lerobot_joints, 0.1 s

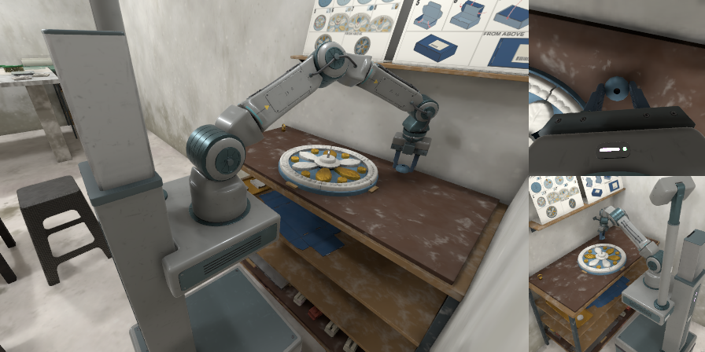R joints 1 57 -33 66 39 59 -56, 717 -189 55, 17 5 -98, 30 -95 1, 45. Torso joints 403. Base. Camera -199 -502 458, 55 68 -49, 78 -62 2
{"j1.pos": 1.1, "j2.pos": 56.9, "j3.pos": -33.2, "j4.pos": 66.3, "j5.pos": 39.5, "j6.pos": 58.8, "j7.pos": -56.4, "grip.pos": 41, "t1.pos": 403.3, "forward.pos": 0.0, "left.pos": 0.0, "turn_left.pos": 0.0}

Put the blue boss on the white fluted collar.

{"j1.pos": -3.8, "j2.pos": 50.0, "j3.pos": -33.8, "j4.pos": 77.0, "j5.pos": 38.3, "j6.pos": 55.5, "j7.pos": -56.7, "grip.pos": 32, "t1.pos": 403.3, "forward.pos": 0.0, "left.pos": 0.0, "turn_left.pos": 0.0}
